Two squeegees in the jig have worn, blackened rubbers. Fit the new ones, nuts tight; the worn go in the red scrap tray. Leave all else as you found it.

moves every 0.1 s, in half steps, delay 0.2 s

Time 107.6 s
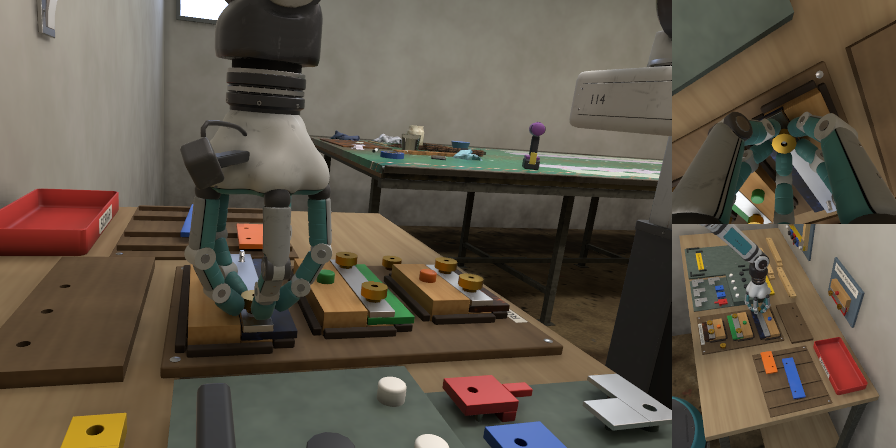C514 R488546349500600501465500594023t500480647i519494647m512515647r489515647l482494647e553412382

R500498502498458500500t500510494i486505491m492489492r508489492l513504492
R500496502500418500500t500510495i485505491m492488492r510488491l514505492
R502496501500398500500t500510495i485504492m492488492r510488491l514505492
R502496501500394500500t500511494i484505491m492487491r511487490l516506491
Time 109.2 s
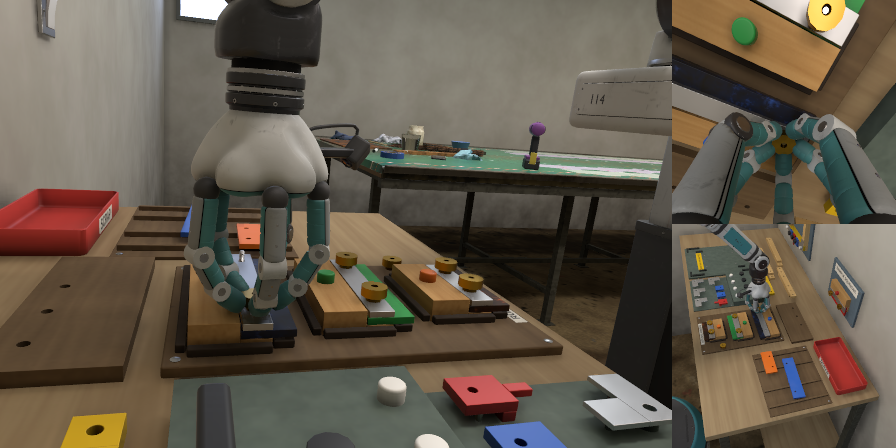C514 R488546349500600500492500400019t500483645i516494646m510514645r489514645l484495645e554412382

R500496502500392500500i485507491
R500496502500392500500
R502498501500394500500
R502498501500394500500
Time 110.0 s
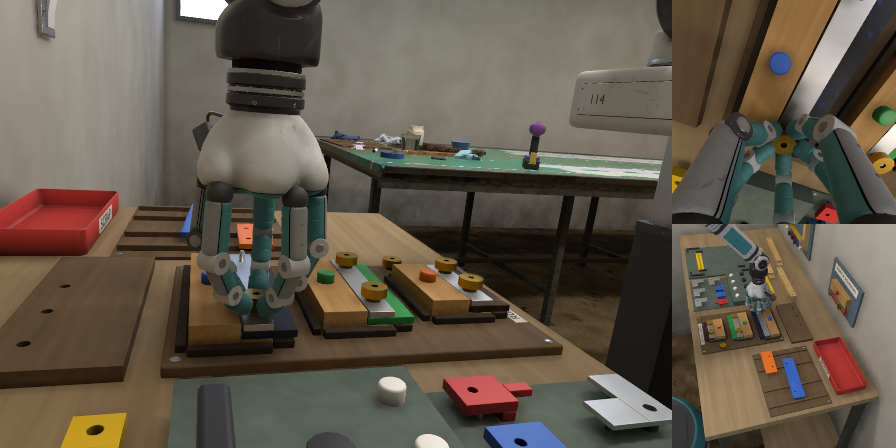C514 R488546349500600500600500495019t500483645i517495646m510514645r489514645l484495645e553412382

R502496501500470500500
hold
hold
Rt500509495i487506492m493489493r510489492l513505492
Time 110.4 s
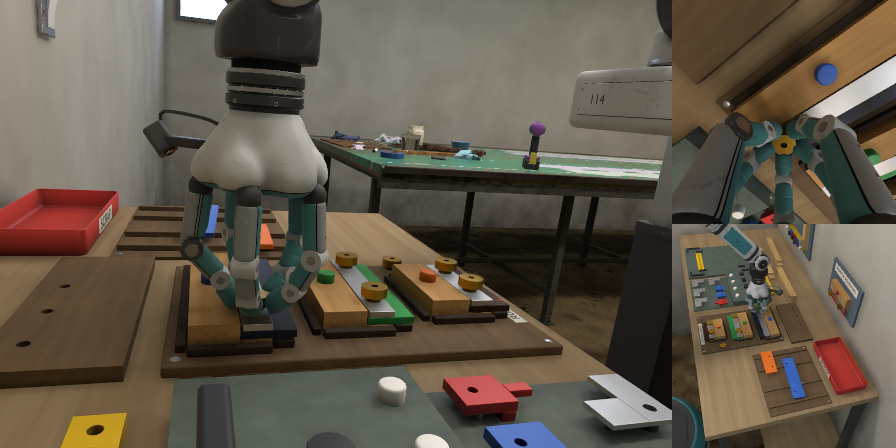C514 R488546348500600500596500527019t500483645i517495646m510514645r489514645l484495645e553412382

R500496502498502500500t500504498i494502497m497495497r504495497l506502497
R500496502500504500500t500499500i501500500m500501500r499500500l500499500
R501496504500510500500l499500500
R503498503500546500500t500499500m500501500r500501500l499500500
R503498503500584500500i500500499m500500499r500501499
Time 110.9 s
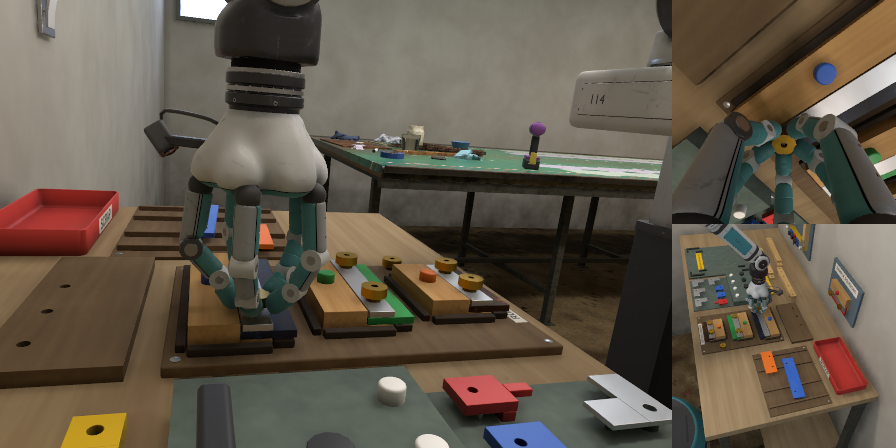C514 R488546348500600500597500523022t500481646i519494646m511515646r488515646l482495646e553412382

R500496502500602500500t500498499i502499499m501502499r499502499l499499499
R500498502500606500500t500494500i506498500m504505500r497504500l495497499
R503498503500608500500t500493500i506498501m505506501r496505501l494496500
R502498501500608500500t500495501i505498501l495497501
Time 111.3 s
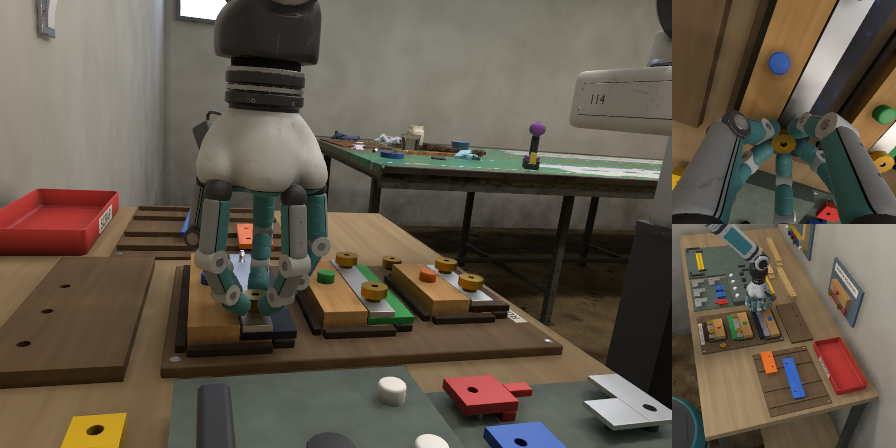C514 R488546349500600500589500455027t500478645i520493645m512517645r487517645l480494645e553412382

R500498502500608502500
R500498502500606502500
R502498501500606500500r500501500
R502498501498606500500
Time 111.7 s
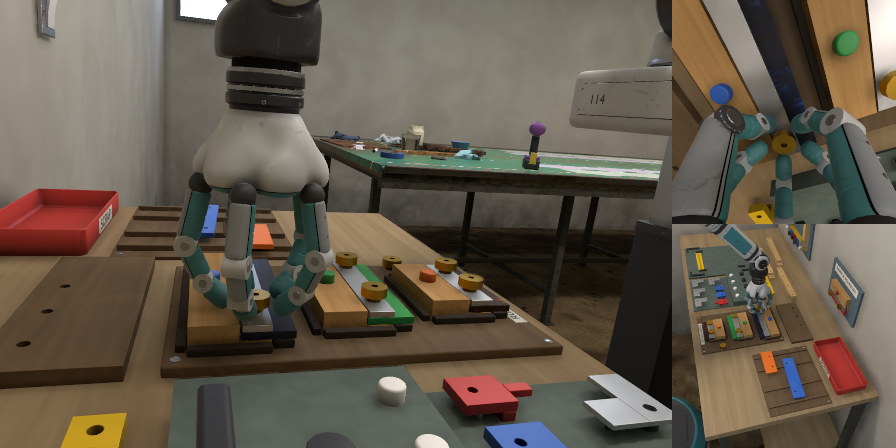C514 R488546349500600500539501408037t500473646i525492646m516522646r485521646l475492646e553412382

R501498504498606500500
R501498504500608500500
R500498502500608500500
R502498501500606500500
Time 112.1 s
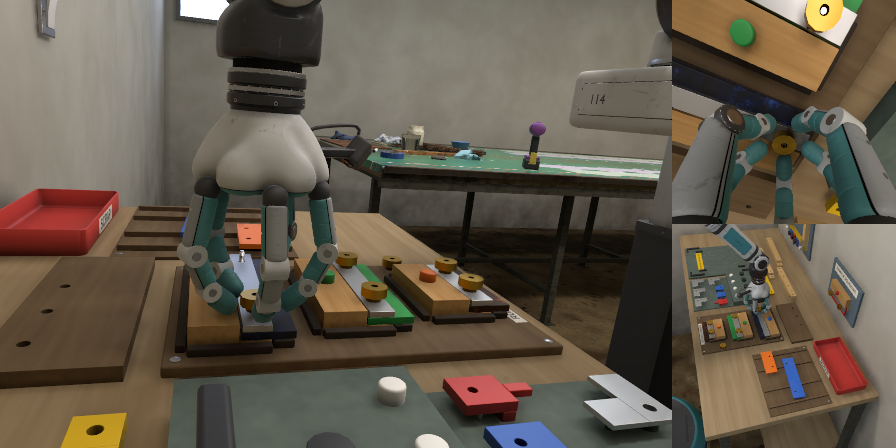C514 R488546349500600500452500412038t500473646i525492646m516522646r485521646l475492646e553412382

R502496501500606500500
R502496501500606500500
R500498502498606500500
R501498504498608500500
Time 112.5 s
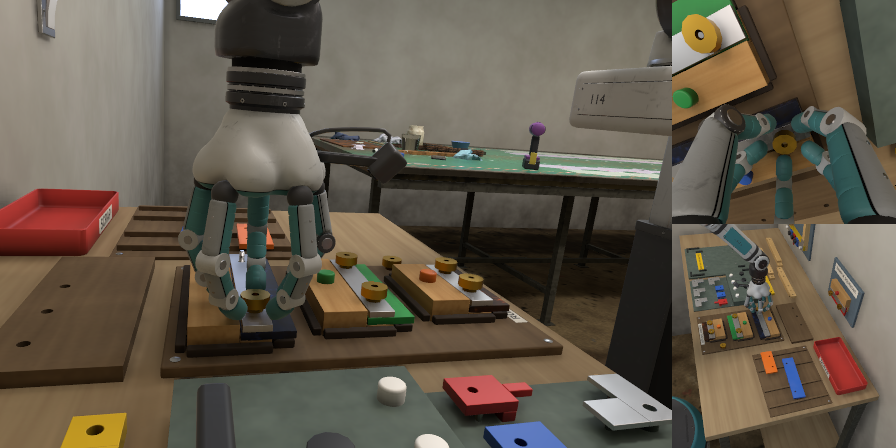C514 R488546348500600501407500463038t500473646i525492646m516522646r485521646l475492646e554412382

R501498504500608500500
R502498501500606500500
R502498501500606500500t500501500i499501500m499499500r500499500l500501500
R502498501500606500500t500505500i496502500m497496500r502496500l504502500
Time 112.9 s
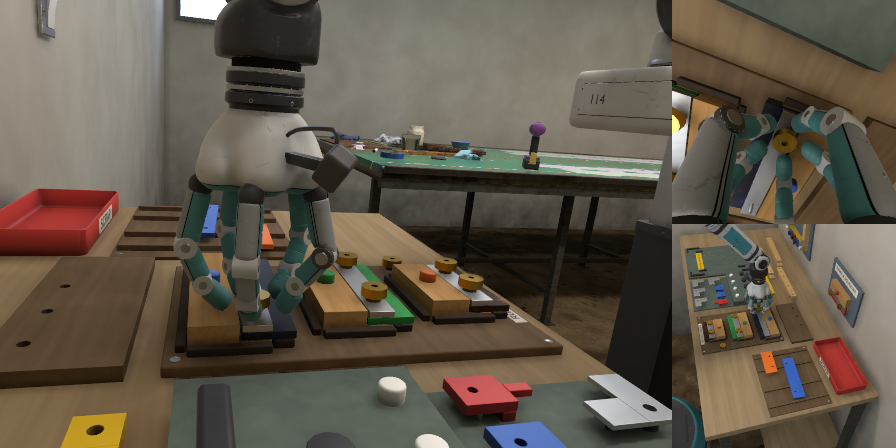C514 R488546349500600500413500550038t500473646i525492646m516522646r485521646l475492646e553412382

R500498502500602502500t500508500i492503500m495493500r504494500l507503500
R500498502500566502500t500510500i491503500m494492500r506492500l509503500
Rt500503499i495501498m497496498r503496498l504501498
Rt500506497i490503495m494492495r506492495l509503495
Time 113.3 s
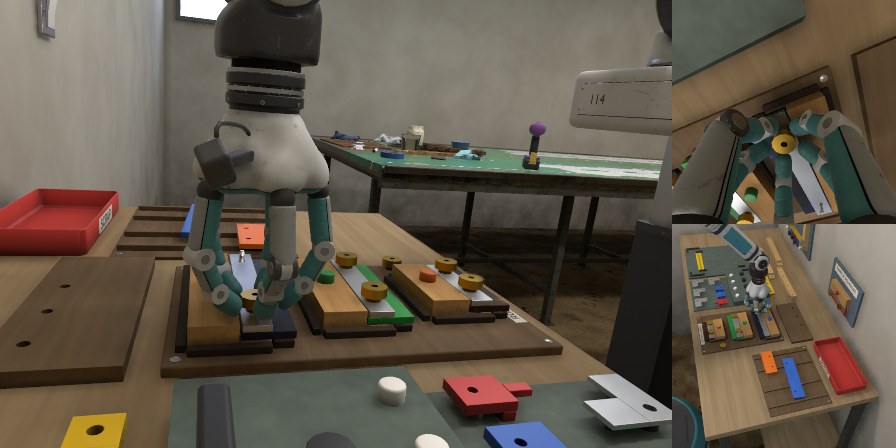C514 R488546348500600501461499592027t500479646i520494647m513518647r487518646l479494646e553412382

R501498504500494500500t500510494i485505491m491488491r509488491l514504492
R503496503500458500500t500511494i485505491m491487491r509487491l514504492
R502496501500418500500t500509495i488504493m493490493r508489493l511504494
R500496502500398500500t500507496i490503495m496492495r506492495l508504496
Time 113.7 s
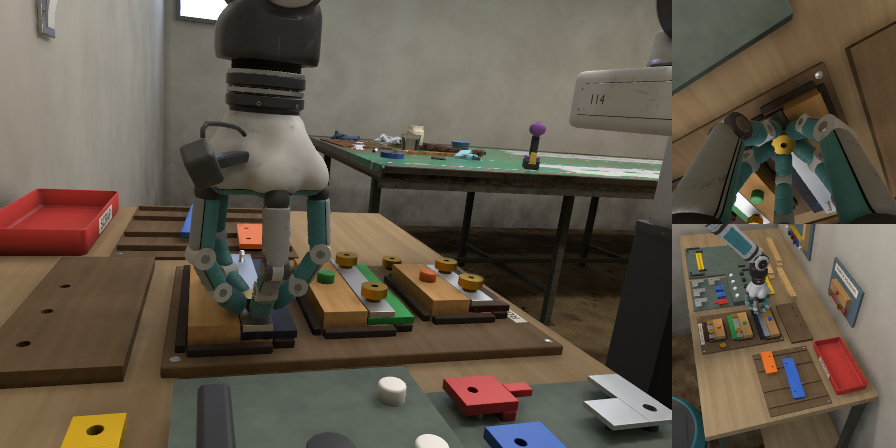C514 R488546349500600501460499592020t500482646i516495645m510514645r489514645l484494645e553412382

R500496502500394500500t500508495i489503493m495490494r507490493l510504494
R500496502500392500500t500510495i486504492m494488493r509488492l513505493
R500496502500392498500
R500496502500394498500
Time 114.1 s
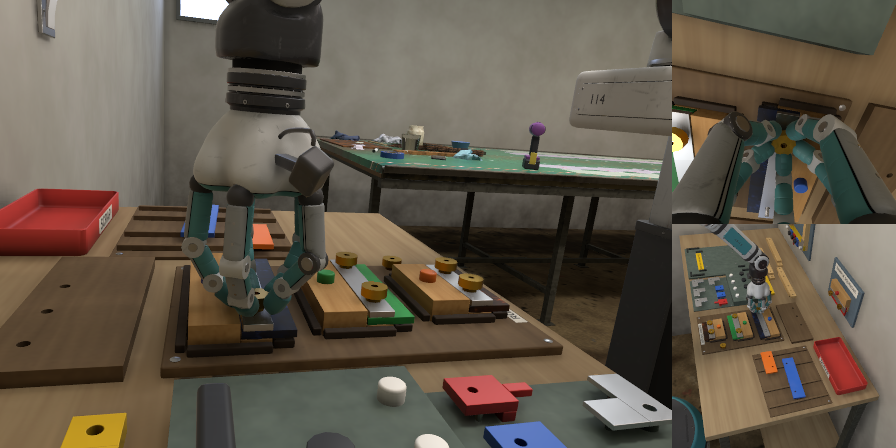C514 R488546348499600500405499530020t500482645i516495645m509514645r489514645l484494645e554412382

R503496503500394500500t500510494m494488492
R503496503500392500500r508488492l513505492
R502496501500392500500
R500498502500394500500
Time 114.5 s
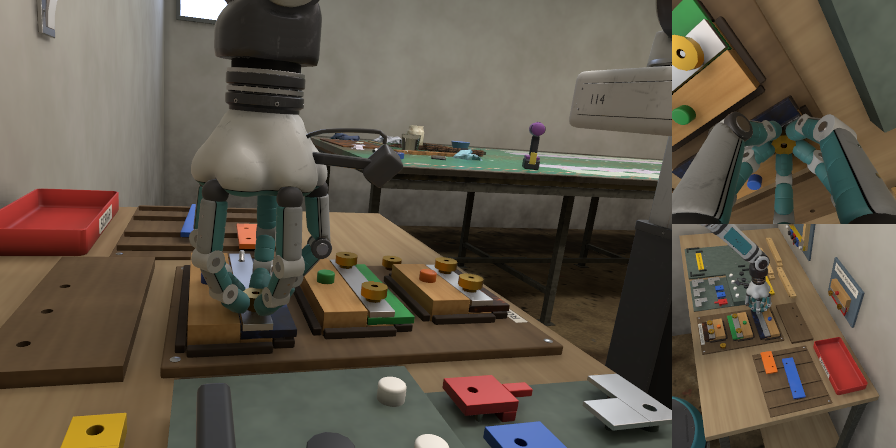C514 R488546349500600500408500462019t500482645i516495645m510514645r490514645l484495645e553412382

R502498501500394500500
R500496502500392500500
R500496502500392500500
R500496502500394500500
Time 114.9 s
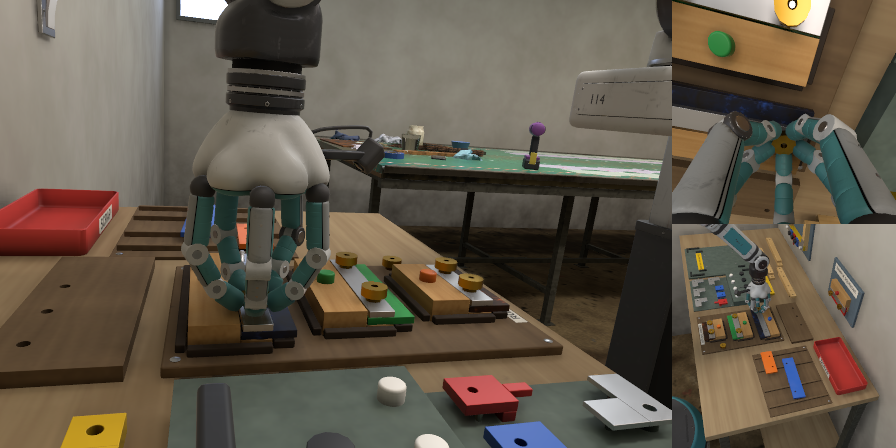C514 R488546349500600500463500407019t500482645i516495645m510514645r490514645l484495645e553412382

R503496503500394500500i486504492m495488493
R503496503500392500500
R502496501500392500500
R500496502500394500500
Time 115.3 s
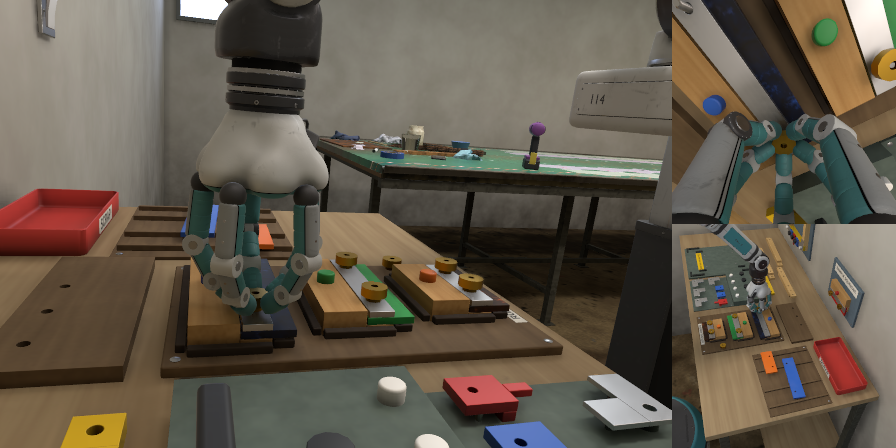C514 R488546349500600500541500409019t500482645i516495645m510514645r490514645l484495645e553412382

R500496502500394500500
R500496502500392500500
R502496501500392500500
R503496503500396500500
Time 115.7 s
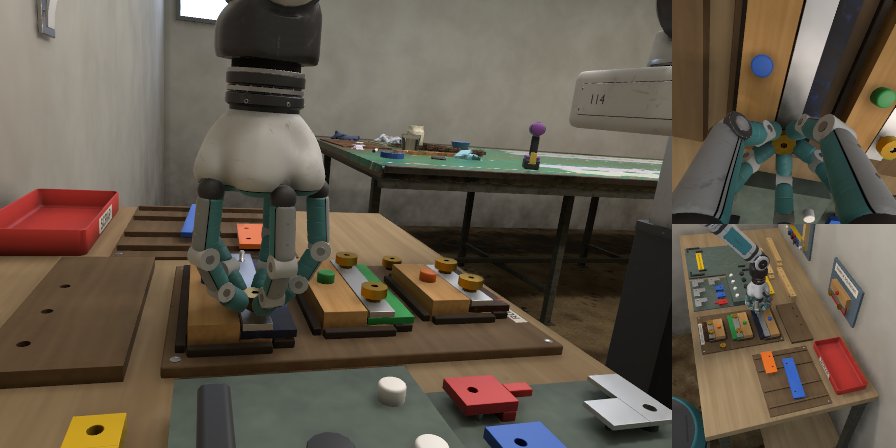C514 R488546349500600500594500465019t500482645i516495645m510514645r490514645l484495645e553412382

R503496503500430500500
R500496502500472500500
Rt500509495i488504493m496489494r506488493l511505494
Rt500507497i491503495m498492497r504491495l507504496
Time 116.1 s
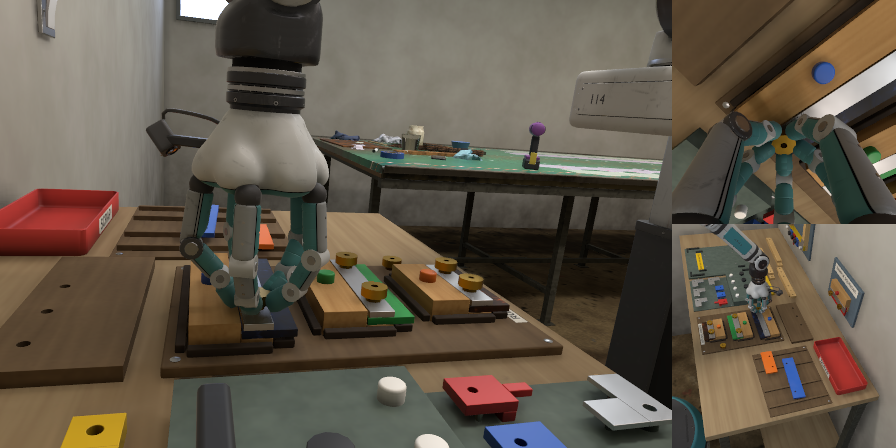C514 R488546349500600500597500526019t500482645i516494645m510514645r490514645l484495645e554412382

Rt500506497i492502496m498493497r503492496l506503497
Rt500503499i497501499m499497499r502497499l503501499
Rt500500499i499500500m500500499r501500500l501500500
R503498503500502500500i500500499r500501500l500500499
R503498503500506500500t500500499i500500499m500500499l500500499
R500498502500538500500t500499499i501500499m500501499l499500499
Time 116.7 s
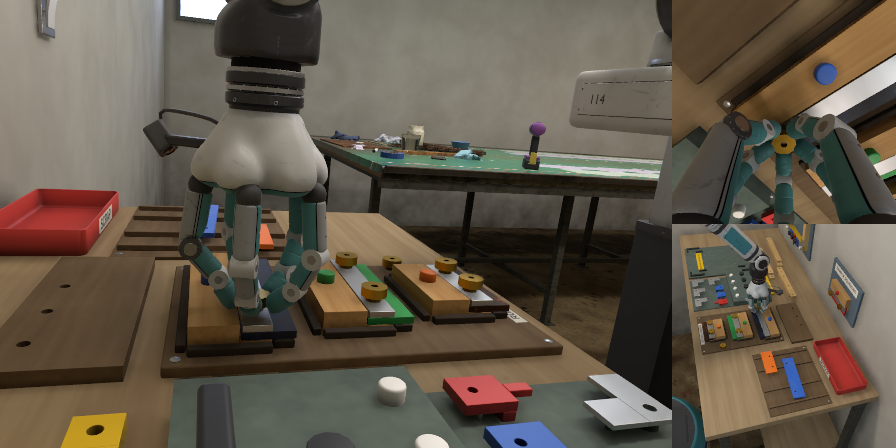C514 R488546348500600500597500526022t500481646i517494646m511515645r489515646l483494646e553412382

R500496502500578500500t500498500i502500500m501502500r499502499l498499500
R502496501498600500500t500496500i504499500m503504500r497503499l496498500
R503498503500606500500i504499500l496498500
R501498504500608500500i504499500
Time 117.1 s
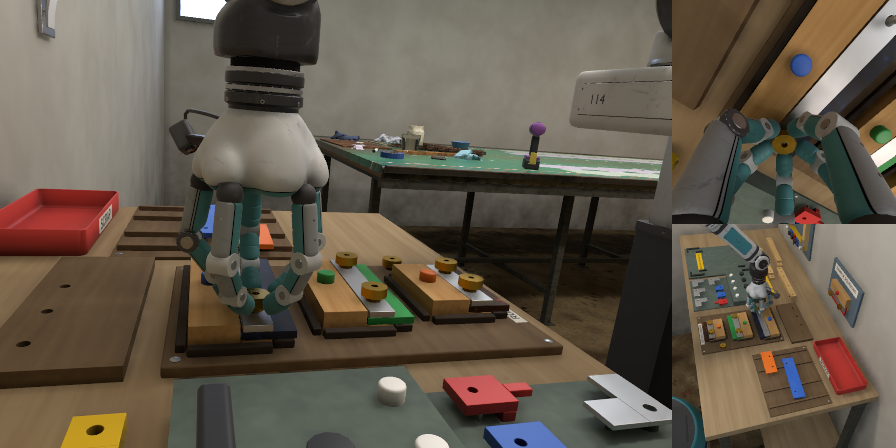C514 R488546348500600500597500477027t500478645i520493646m512517645r488517645l480494645e554412382

R500498502500606502500t500497501i503499501m502502501r498502501l497499501
R502498501500606500500i503499501m501502501r499502501l497499501
R502498501500606500500m501502501r499502501
R500498502500608500500t500499501r499502501l498500501
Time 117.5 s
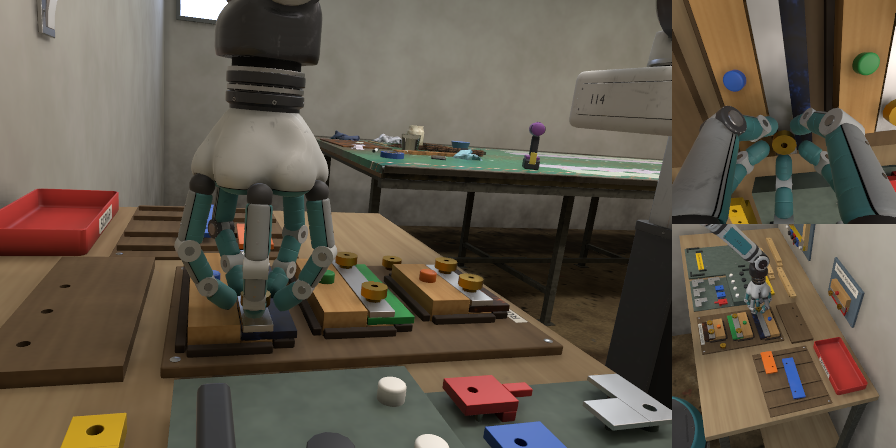C514 R488546349500600500552500415034t500475646i524492646m515520645r485520645l477492645e554412382

R500498502500608500500t500499501m501501501l499500501
R500498502500606500500
R503498503500606500500
R503498503500606500500
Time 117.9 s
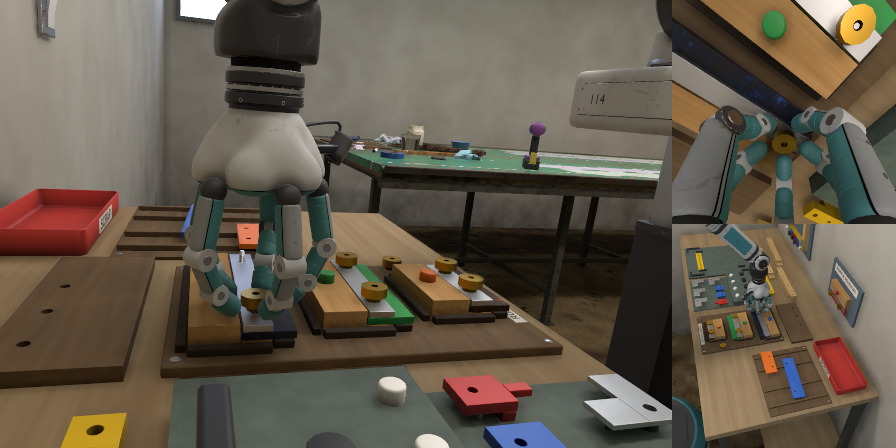C514 R488546348500600500475500403037t500474647i525492646m515521646r485521646l475492647e553412382

R502498501500606502500
R500498502499608502500
R500498502498608500500
R501496504500606500500
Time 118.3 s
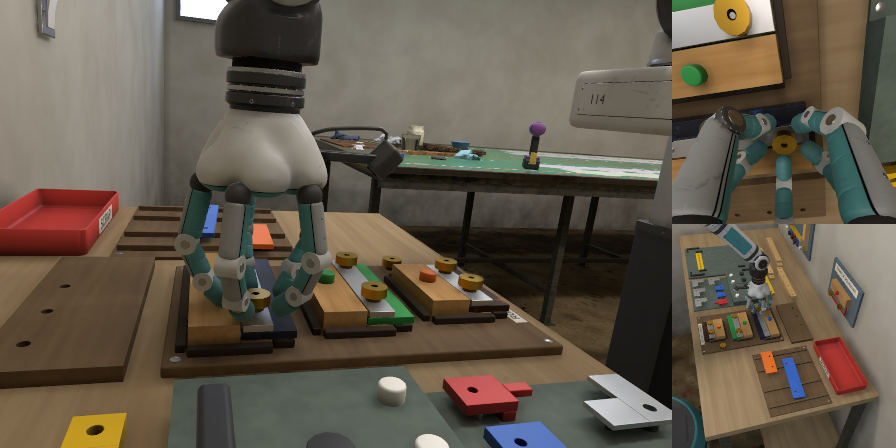C514 R488546348500600500413500450037t500473647i525492646m516522647r485521646l475492647e554412382

R500498502500606500500
R502498501498606500500
R502498501498608500500
R502496501500608500500t500502500m499499500l501500500
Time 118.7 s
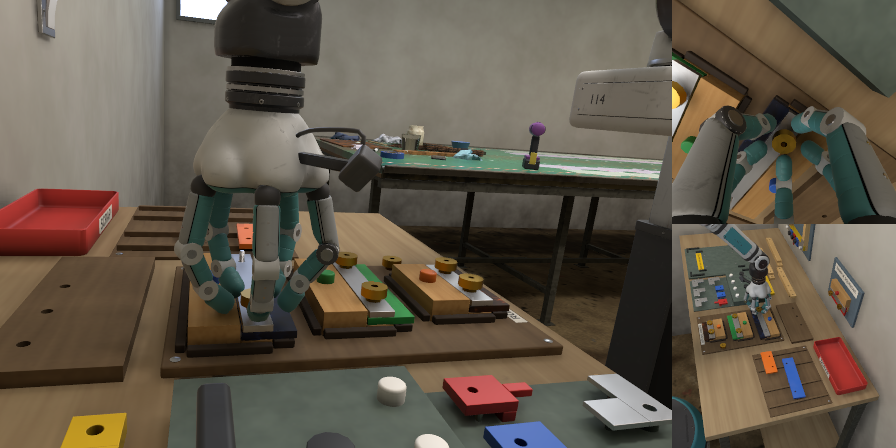C514 R488546348500600500402500518037t500473647i525492646m516522647r485521646l475492647e554412382

R500498502500606500500t500505500i496501500m497496500r502497500l504501500
R500498502500604500500t500508500i493502500m495494500r504494500l508502500
R501498504500574500500t500506500i490503500m497496500r506492500
R503498503500532500500t500506500i495502500m497495500r503496500l505502500
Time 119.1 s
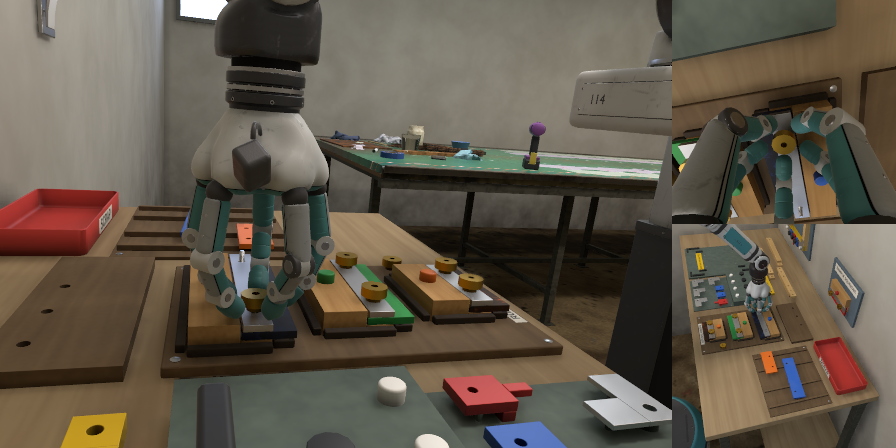C514 R488546348500600500444500583033t500477647i523492647m514520647r485520646l477492647e554412382

Rt500501500i495502500m497495500r503496500l505502500
R502498501500496500500t500505497i496502497m497496497r502496497l505502497
R500498502500464500500t500509494i489504493m493491493r506490493l511504493
R500498502500424500500t500514492i483505489m490486489r510486489l517505489
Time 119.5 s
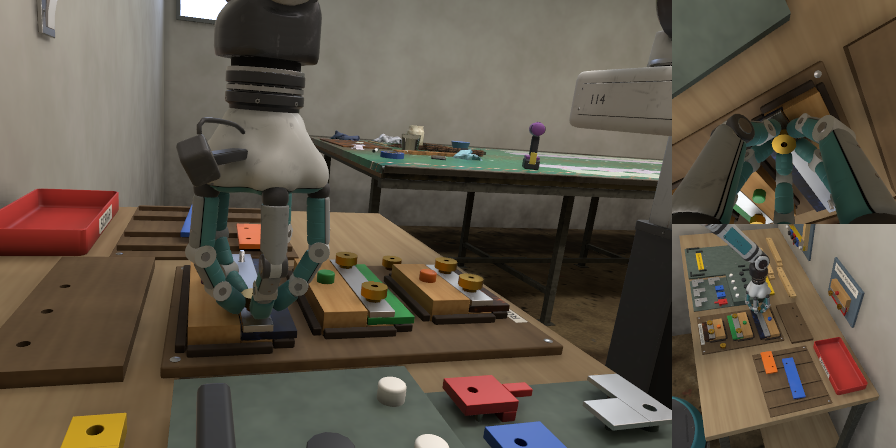C514 R488546348500600500464500593022t500481647i517494647m511515647r489515647l483494647e553412382

R500496502500400500500t500511494i486503492m493488492r509489492l514505492
R503496503498394500500t500511494i485503491m493486491r509488491l514506491
R503496503498394500500t500512494i484503491m493485491r510488492l515507491
R500496502500394500500
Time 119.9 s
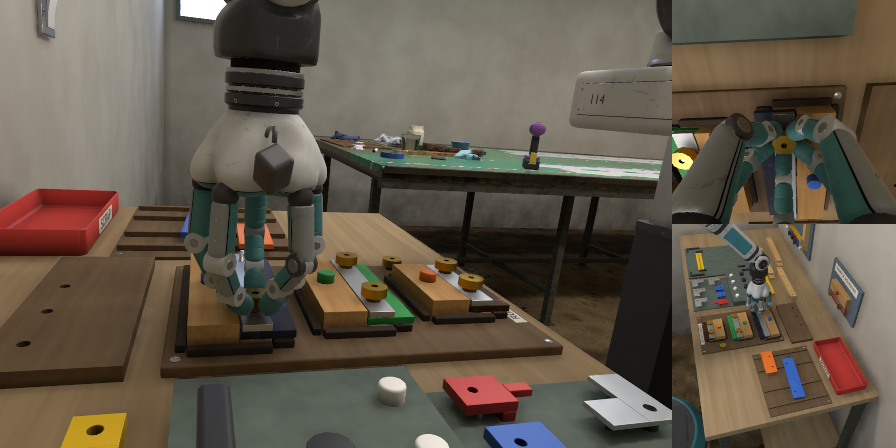C514 R488546348500600500420500560019t500483646i516495646m509515646r490514645l484494646e553412382

R500496502500392500500l514507491
R500496502500392500500
R500496502500392500500
R502496501500394500500
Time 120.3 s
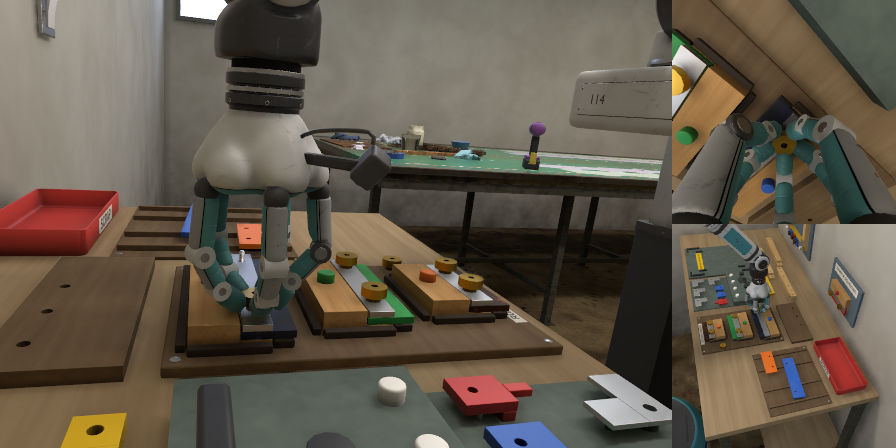C514 R488546349500600500403500475019t500483646i516495646m510515646r490514645l484495646e553412382

R502496501500394500500r508487491
R502496501500392500500
R500496502500392500500
R500496502500394500500
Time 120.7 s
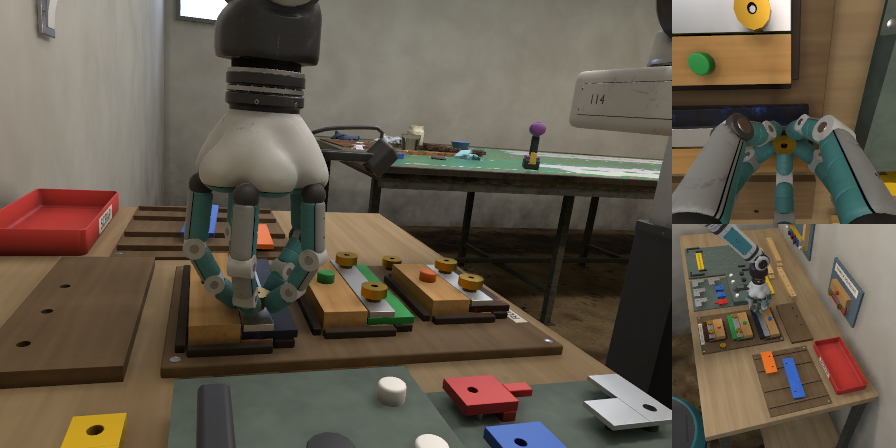C514 R488546349500600500451500413019t500482646i516495646m510515646r490514645l484495646e553412382

R500496502500394500500
R503498503500392500500
R503498503500392500500
R502496501498394500500
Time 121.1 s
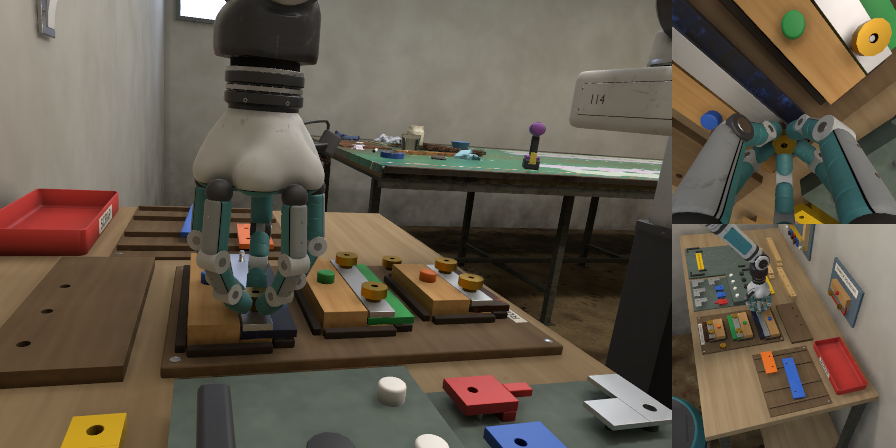C514 R488546348500600500518500402019t500482646i516495646m510515646r490514645l484495646e553412382

R500496502498394500500
R501496504500394500500
R501496504500392500500i484504490m493485491
R502496501500392500500
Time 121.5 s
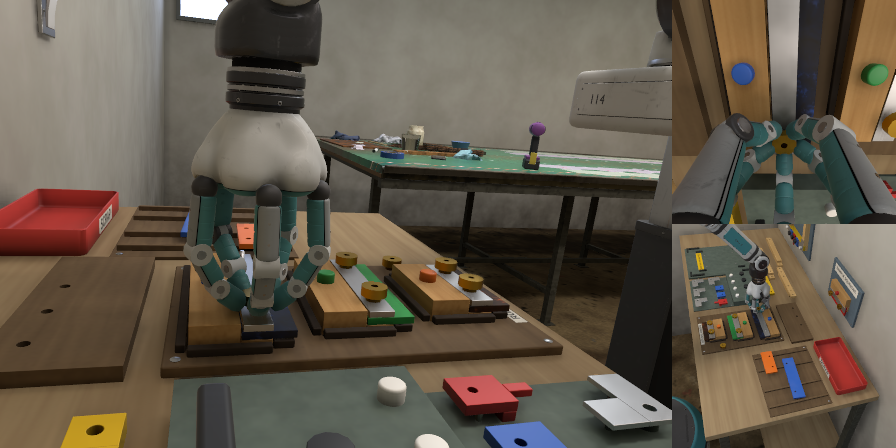C514 R488546348500600500583500444019t500483646i516495646m510515646r490514645l484495646e554412382

R502496501500394500500
R502498501500422500500
R500498502500464500500
Rr507486492l514504492
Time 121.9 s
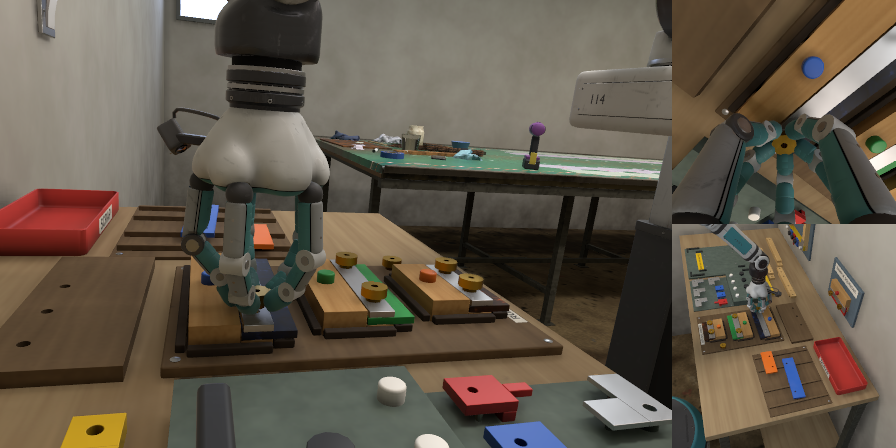C514 R488546348500600500597500522019t500482646i516494646m511514646r491514645l484495645e554412382

hold
hold
R503492503
R503484503
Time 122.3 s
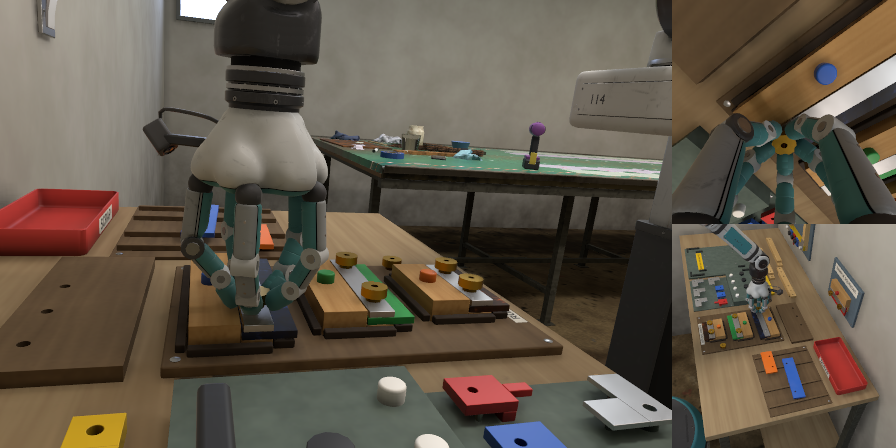C514 R488546348500600500597500526019t500482646i516494646m511514646r491514645l484495645e554412382

R500478502
R500474502
R502480501t500513493i484506491r506486492
hold
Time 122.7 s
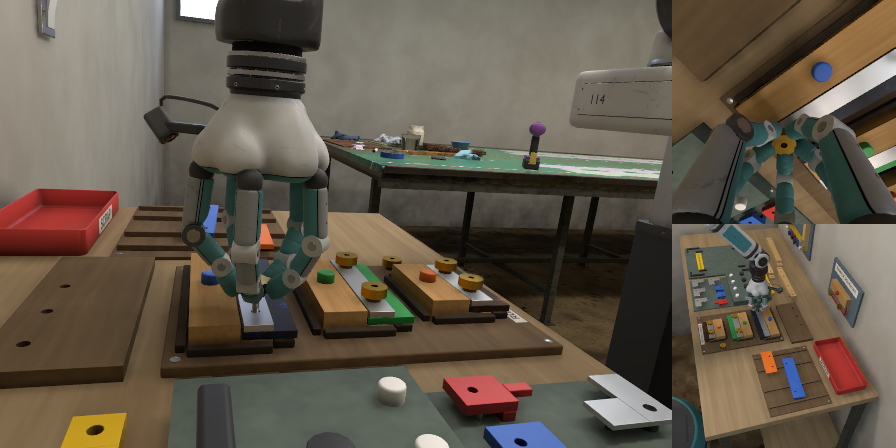C514 R488542349500600500597500526019t500482646i516494646m511514646r491514645l484495645e554411383

R500496502
Rt500511494i486505492m494488493r504488494l512503494
Rt500509495i489504493m496490494r503490495l509502495
R515498503498516500500
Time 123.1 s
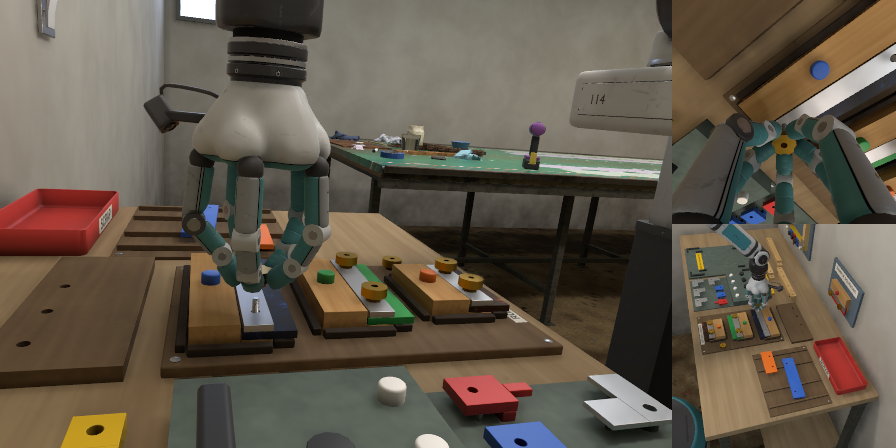C514 R488541348500600500597500526019t500482646i516494646m511514646r490514645l484495645e555409383

R534496504498544500500m496490495l509503495
R553496508500570500500i489504494r504491495l510504495
R566496509500584500500t500510495i488504494r505491495
R570498508500592500500t500512494i486504492m494488493r506489493l512505493
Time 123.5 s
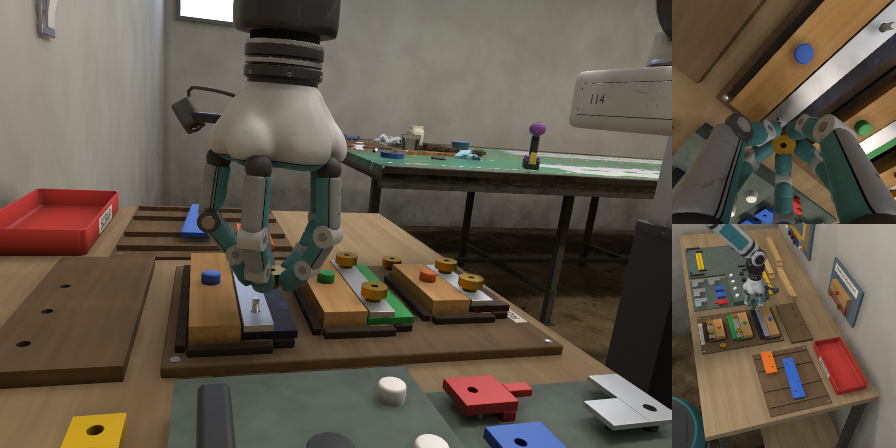C514 R492541349500600500600500504020t500482646i516495645m511514645r489513645l484494646e557407383

R569498506500594500500t500513493i484504491m493486492r507488492l514506492
R570498508500594500500i483505490m493486491r508487491l515506491
R572496508500596500500
R572496508500596498500r507487492l514505492
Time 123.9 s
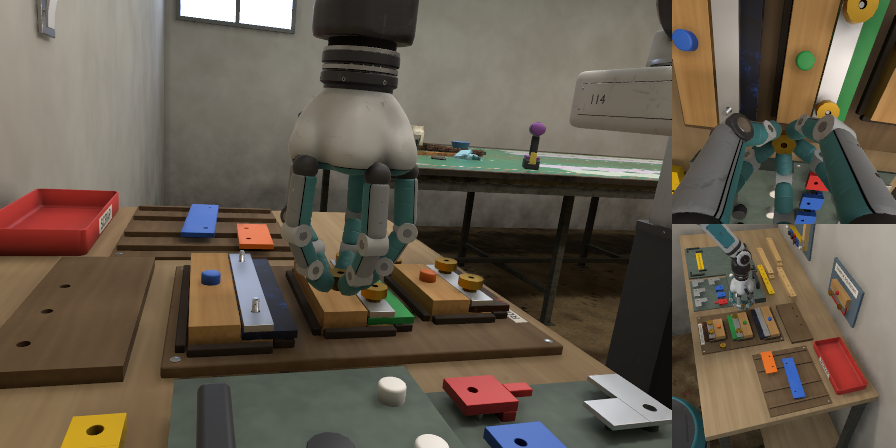C514 R507541350499600500580500440019t500482646i516494646m510514646r490514645l484494646e563401384

R570496508500594498500
R570498508500594500500
R570500508500594500500
R562502508498584499500
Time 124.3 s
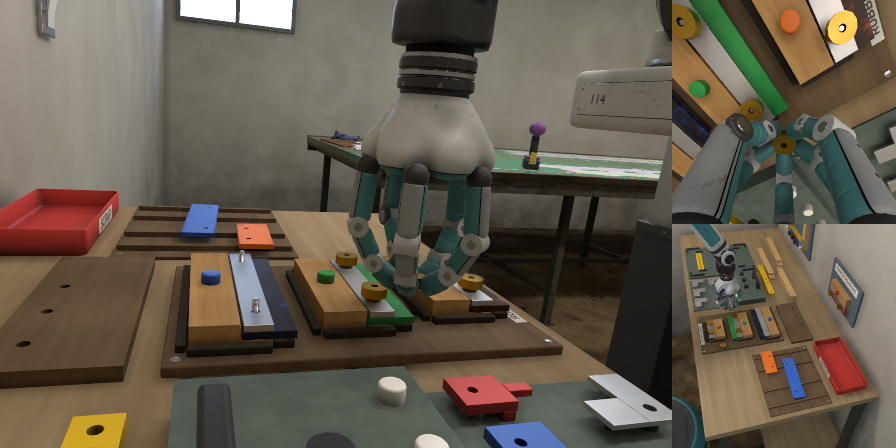C514 R524540351499600500513500401019t500482646i516494646m510514645r490514645l484494646e572393384

R551508506498568499500
R534518504500544500500
R517528504
R505532503t500512494i486504492m495488494r505489494l511505493
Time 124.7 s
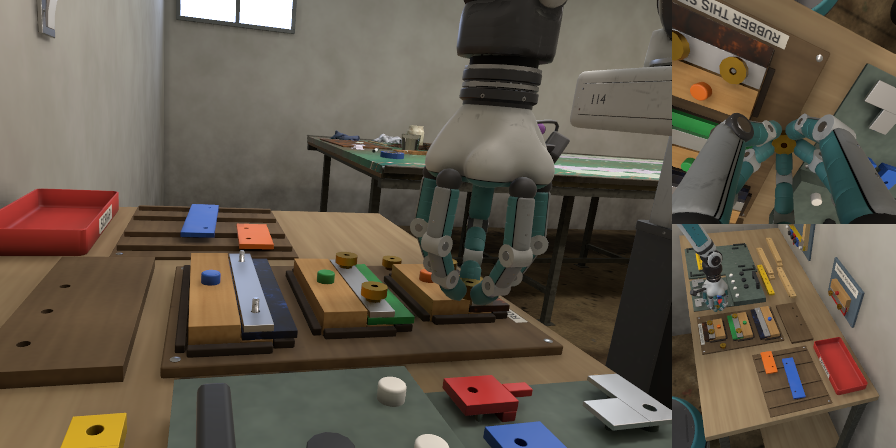C514 R535543352499600500464500407019t500482646i516494646m510514645r490514645l484494646e576391383

R500532502t500510495i488503494m497491496r503491496l509504495
R500526502
R502520501i489503494
R502512501t500505498i494502497m498495498r502496498l504502498
